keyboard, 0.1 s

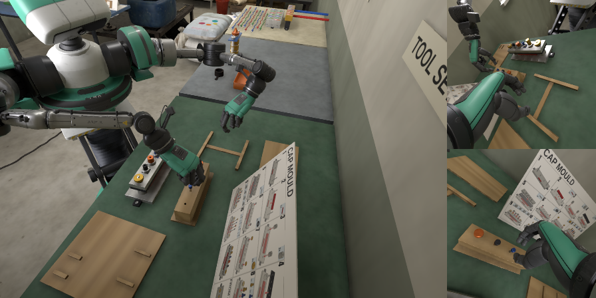R -79 582 468, 0 100 0, 95 0 -32, 24, tips 15 27 124, 24 66 125, 7 66 125, -10 40 66, -21 39 59. L 55 568 709, -1 100 1, 80 1 60, 31, tips 15 -24 125, 24 -70 126, 7 -70 126, -10 -40 66, -21 -39 60. Base. Camera 702, 3 70 72, 100 -4 0

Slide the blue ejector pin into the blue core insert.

R> f4 w1 x1
